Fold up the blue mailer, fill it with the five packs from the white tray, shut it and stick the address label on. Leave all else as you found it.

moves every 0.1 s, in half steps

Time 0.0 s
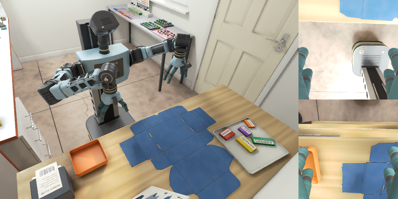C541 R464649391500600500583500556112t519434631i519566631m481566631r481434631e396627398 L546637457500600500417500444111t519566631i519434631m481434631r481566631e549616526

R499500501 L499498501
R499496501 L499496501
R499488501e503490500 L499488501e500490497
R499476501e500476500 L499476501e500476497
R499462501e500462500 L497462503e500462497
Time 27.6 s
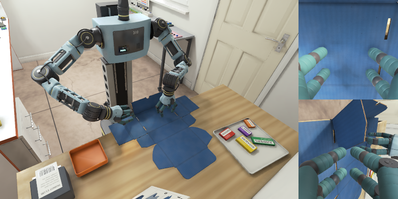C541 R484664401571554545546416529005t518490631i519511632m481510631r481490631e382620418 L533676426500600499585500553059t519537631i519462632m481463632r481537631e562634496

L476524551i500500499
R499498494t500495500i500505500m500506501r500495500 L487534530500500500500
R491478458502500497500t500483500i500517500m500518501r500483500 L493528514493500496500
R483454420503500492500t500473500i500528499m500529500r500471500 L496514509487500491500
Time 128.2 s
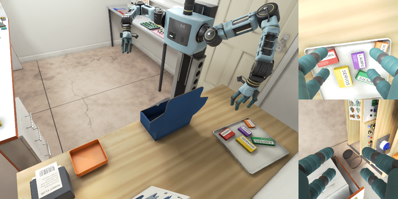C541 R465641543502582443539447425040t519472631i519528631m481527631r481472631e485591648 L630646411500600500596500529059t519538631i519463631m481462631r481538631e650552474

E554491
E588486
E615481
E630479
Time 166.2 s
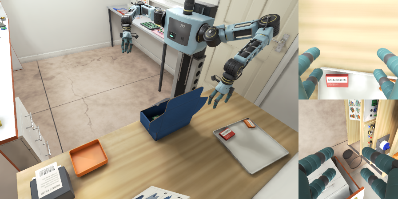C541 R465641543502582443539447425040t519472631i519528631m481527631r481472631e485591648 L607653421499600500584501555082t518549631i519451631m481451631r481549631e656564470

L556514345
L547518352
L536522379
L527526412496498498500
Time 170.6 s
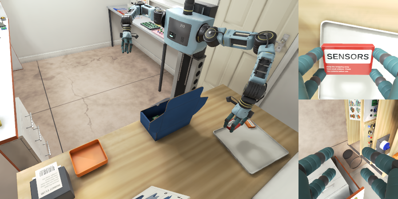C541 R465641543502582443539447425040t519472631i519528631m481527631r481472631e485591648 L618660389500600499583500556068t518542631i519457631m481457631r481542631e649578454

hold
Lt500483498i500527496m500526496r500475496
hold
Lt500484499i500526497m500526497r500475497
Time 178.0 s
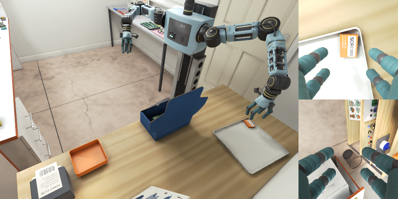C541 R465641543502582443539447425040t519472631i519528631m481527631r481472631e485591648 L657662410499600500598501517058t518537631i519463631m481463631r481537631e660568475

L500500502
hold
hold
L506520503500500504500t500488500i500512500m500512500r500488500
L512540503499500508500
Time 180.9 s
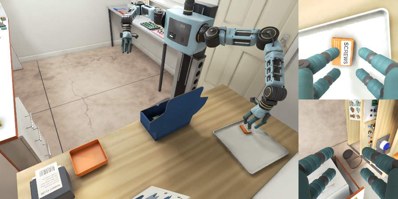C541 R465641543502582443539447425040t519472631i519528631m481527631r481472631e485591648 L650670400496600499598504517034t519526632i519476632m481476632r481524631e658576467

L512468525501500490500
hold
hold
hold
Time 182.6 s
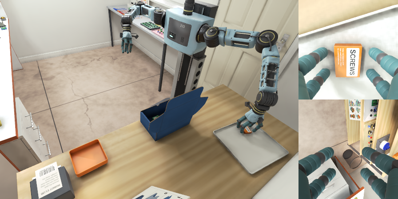C541 R465641543502582443539447425040t519472631i519528631m481527631r481472631e485591648 L647679399500600500599500514058t519537631i519463631m481463631r481537631e656580462

Lt500494500i500506500m500506500r500494500
Lt500488500i500512500m500512500r500488500
Lt500488500i500512500m500512500r500488500
Lt500489500i500512500m500512500r500488500
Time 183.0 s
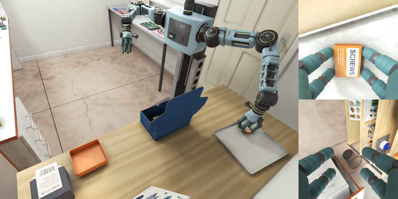C541 R465641543502582443539447425040t519472631i519528631m481527631r481472631e485591648 L647679399500600500599500514038t519527631i519472631m481472631r481527631e656579462

Lt500493498i500510498m500510498r500490498
Lt500484494i500525491m500525491r500476491
Lt500475489i500538482m500538482r500463482
Lt500474489i500539481m500538481r500463482
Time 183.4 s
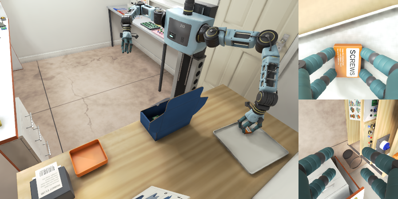C541 R465641543502582443539447425040t519472631i519528631m481527631r481472631e485591648 L647679399500600500599500514033t519524630i519474631m481475631r481524630e656579462

Li500539480m500539480r500463481
hold
Lr500463481
hold
L500492502
L500456502
L502414502
L502382502
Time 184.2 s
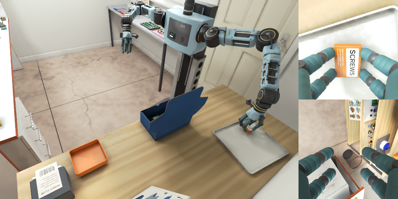C541 R465641542502582443539447425040t519472631i519528631m481527631r481472631e485591648 L647673399500600500599500514033t519524630i519474631m481475631r481524630e657577464

L500376502
L500408502
hold
hold
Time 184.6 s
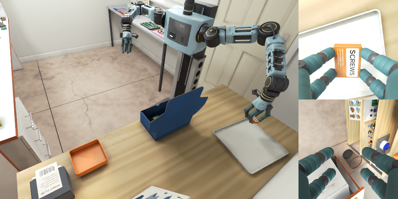C541 R465641543502582443539447425040t519472631i519528631m481527631r481472631e485591648 L647657400500600499599500514033t519524630i519474631m481475631r481524630e658572469

L500494500
hold
hold
L458494538500492500500
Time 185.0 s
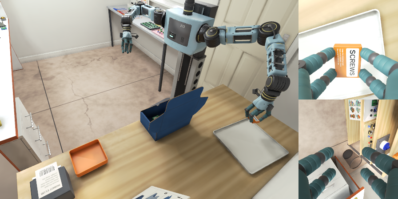C541 R465641543502582443539447425040t519472631i519528631m481527631r481472631e485591648 L647656399500600500599500514033t519524630i519474631m481475631r481524630e659572469

L416490574500486500500
L385488601500482500500
L374484610502480502500
L370486613502480502500
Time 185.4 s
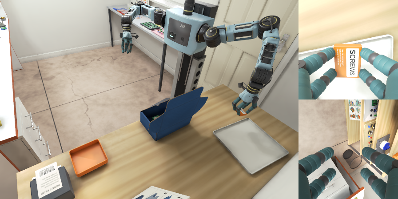C541 R465641543502582443539447425040t519472631i519528631m481527631r481472631e485591648 L631654413501600499597499522033t519524630i519474631m481475631r481524630e659565476

L370486609502480502500
L367488599502480502500
L363490585502482502500
L355492562502482502500i500540479m500539479
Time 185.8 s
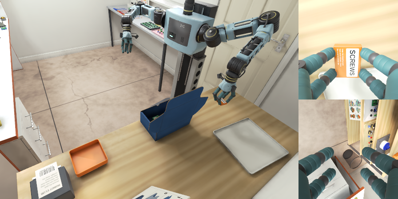C541 R465641543502582443539447425040t519472631i519528631m481527631r481472631e485591648 L609652429501600499594500533033t519524630i519474631m481475631r481524630e657561476

L347496539502484502500
L342498514502484502500
L338500494502486502500
L338500471500486504500
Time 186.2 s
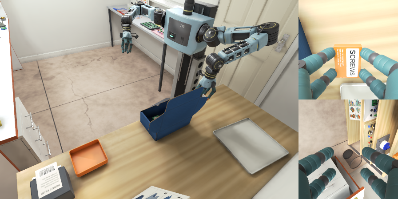C541 R465641543502582443539447425040t519472631i519528631m481527631r481472631e485591648 L583652433502600500591499542033t519524630i519474631m481475631r481524630e650572458

L342500456500486504500
L349500438500488504500e376686411
L355502425500488502500e356664435
L358500415498490502500e340622454
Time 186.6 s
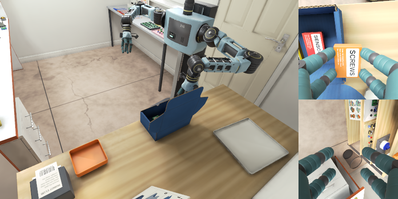C541 R465641543502582443539447425040t519472631i519528631m481527631r481472631e485591648 L560652425500600501588499547033t519524630i519474631m481475631r481524630e632602441

L358500411496492500500e331580467
L361502407496494500500
L370508412496494500500
L402532432
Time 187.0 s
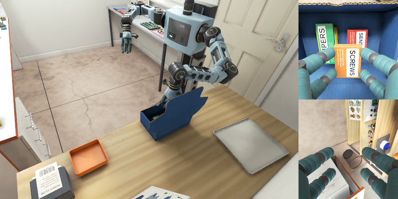C541 R465641543502582443539447425040t519472631i519528631m481527631r481472631e485591648 L537653409500600502585498552033t519524630i519474631m481475631r481524630e603613436

L438558458
L470580477494498501500
L489588489
L498578496
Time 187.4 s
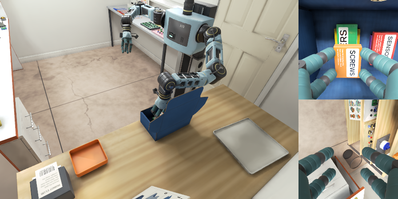C541 R465641543502582443539447425040t519472631i519528631m481527631r481472631e485591648 L526664402501600501584499554033t519524630i519474631m481475631r481524630e593616438

L502562500
L502536500
L502518500
hold
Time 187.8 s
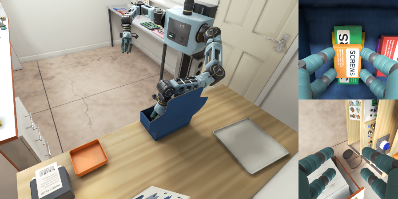C541 R465641543502582443539447425040t519472631i519528631m481527631r481472631e485591648 L526672402500600500584500554033t519524630i519474631m481475631r481524630e593619439

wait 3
Lt500482494i500532486m500531486r500471488
Lt500494498i500511497m500511497r500489497
Lt500501500i500499500m500499500r500501500
Lt500503500i500497500m500497500r500503500
Lt500504500i500495500m500495500r500505500
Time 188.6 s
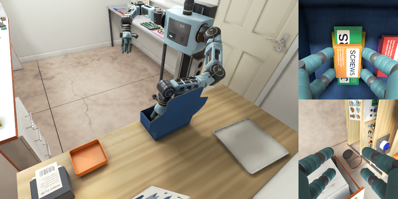C541 R465641543502582443539447425040t519472631i519528631m481527631r481472631e485591648 L526673402500600500584500554036t519526630i519473631m481473631r481526631e593619439

Lt500507500i500494500m500493500r500507500
hold
Lm500497500
Lt500502500i500499500
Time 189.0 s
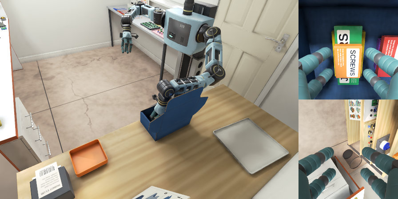C541 R465641543502582443539447425040t519472631i519528631m481527631r481472631e485591648 L526673402500600500584500554049t519533630i519467631m481467631r481533631e593619439

Lt500501500
L502490500t500500501
L502450500
L502406502500504500500t500496500i500505500m500505500r500496500
L503386512500512502500t500495500
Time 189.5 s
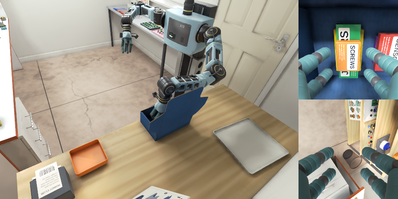C541 R465641543502582443539447425040t519472631i519528631m481527631r481472631e485591648 L526666402500600500585500553049t519533631i519467631m481467631r481533631e593617438

L506392523502526502500r500495500
L508418539502546504500t500497500i500504500m500504500r500496500
L511444553502564504500t500491498i500514497m500514497r500486497e531484493
L512464564501576506500t500497500i500505500m500505500r500496500e537488494
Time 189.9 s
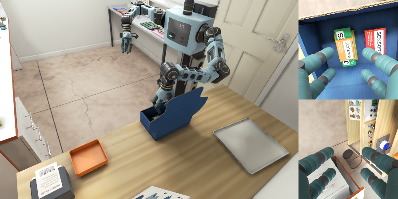C541 R465641543502582443539447425040t519472631i519528631m481527631r481472631e485591648 L526652406498600500592502538039t519528631i519472631m481472631r481528631e597613436

L513474568501582506500t500501501i500498501m500498501r500501501
L513478570501586508500i500493501
L513480572501588508500
L513480572499588508500m500497500
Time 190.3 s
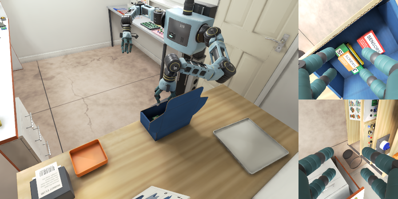C541 R465641543502582443539447425040t519472631i519528631m481527631r481472631e485592648 L528647418493600501599507486038t519527631i519473631m481473631r481527631e603612436

R502498500502496502500 L513480572499588508500
R505494492509478515500 L513480572497586510500r500501500
R508490485515456528500 L513480572497586510500
R510488479520438536500 L513480572495586510500
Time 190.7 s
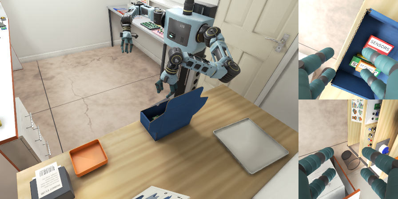C541 R465640542502584446551453428040t519472631i519528631m481527631r481472631e482592646 L530643430489599503579511440039t519528631i519472631m481472631r481528631e609611436

R510486477522430536500 L513480570495588510500
R513486475525426535500 L513480572495588512500
R513486475525424533500 L513480572493586511500
R513486475523422530500 L513480572491586513500
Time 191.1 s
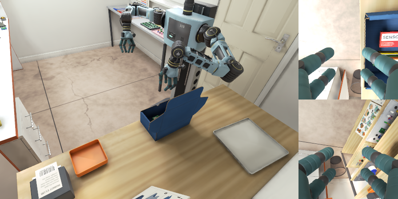C541 R467638538504592460584475452040t519472631i519528631m481527631r481472631e472592636 L532640442485599506540511409039t519528631i519472631m481472631r481528631e612610436

R511486475523422528500 L513480572491586513500
R511486475522420524500e455492427 L513480572491586513500
R510486477522424520500e459488427 L511480567491582513500
R510490485515446514500 L509486547493558509500
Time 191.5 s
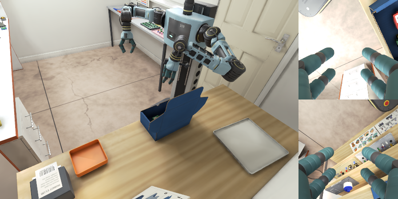C541 R469636534506597475600493494040t519472631i519528631m481527631r481472631e464591624 L533636453481598508491506401039t519528631i519472631m481472631r481528631e614609436

L505492527
hold
L502498504500504500500
hold
